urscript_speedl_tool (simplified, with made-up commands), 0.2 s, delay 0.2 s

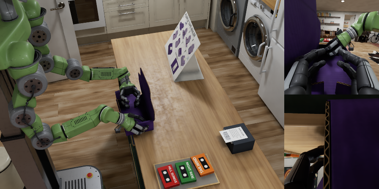R -52 1209 1122, 75 64 19, -25 0 97, 5, tips 18 -9 144, 18 12 142, -18 11 144, -18 -9 143. L -118 1155 1263, 25 7 -97, -97 -2 -25, 31, tips 19 23 147, 18 -24 147, -18 -24 147, -18 23 146. Base. Camera 2112, -4 66 75, 100 5 0

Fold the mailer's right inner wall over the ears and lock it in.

right: speedl(in_tool([0.003, 0.000, 0.003, 0.00, -0.13, -0.01]), a=5)
right: rq_move(254)
right: set_thumb([0.000, 0.000, 0.000])
right: set_index([0.000, 0.000, 0.000])
right: set_middle([0.000, 0.000, 0.000])
right: set_ring([0.000, 0.000, 0.000])
left: speedl(in_tool([0.000, 0.000, 0.000, 0.00, 0.00, 0.00]), a=5)
left: rq_move(191)
left: set_thumb([0.000, 0.000, 0.000])
left: set_index([0.000, 0.000, 0.000])
left: set_middle([0.000, 0.000, 0.000])
left: set_ring([0.000, 0.000, 0.000])
set_base([0.000, 0.000, 0.00])
